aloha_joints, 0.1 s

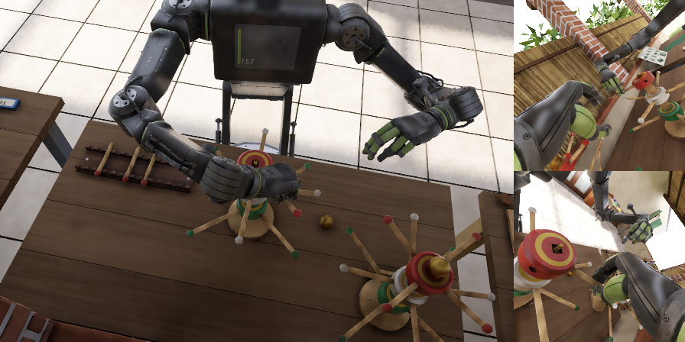R joints 87 16 -72 67 124 -82 -79, 491 42 313, 7 26 -96, -60 78 17, 7, tips 15 36 124, 24 58 125, 6 59 125, -10 43 55, -22 42 51. L joints 12 53 21 118 114 -68 -39, 405 253 370, 39 -55 -74, -30 68 -67, 48, tips 15 -15 125, 24 -78 125, 6 -78 125, -10 -40 66, -22 -39 59. Torso joints 427. Base. Camera 893 -44 1073, -52 3 -85, -2 100 5
[0.205, 0.933, 0.364, 2.062, 1.997, -1.183, -0.686, 0.50, 0.015, -0.015, 0.125, 0.024, -0.078, 0.125, 0.006, -0.078, 0.125, -0.010, -0.040, 0.066, -0.022, -0.039, 0.059, 1.524, 0.273, -1.264, 1.162, 2.157, -1.430, -1.381, 0.07, 0.015, 0.036, 0.124, 0.024, 0.058, 0.125, 0.006, 0.059, 0.125, -0.010, 0.043, 0.055, -0.022, 0.042, 0.051, 0.427, 0.000, 0.000, 0.000]

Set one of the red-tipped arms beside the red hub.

[0.205, 0.933, 0.365, 2.063, 1.997, -1.183, -0.686, 0.50, 0.015, -0.015, 0.125, 0.024, -0.078, 0.125, 0.006, -0.078, 0.125, -0.010, -0.040, 0.066, -0.021, -0.039, 0.059, 1.523, 0.279, -1.262, 1.173, 2.158, -1.429, -1.375, 0.00, 0.017, 0.050, 0.120, 0.023, 0.052, 0.123, 0.006, 0.052, 0.122, -0.010, 0.044, 0.055, -0.021, 0.042, 0.051, 0.427, 0.000, 0.000, 0.000]
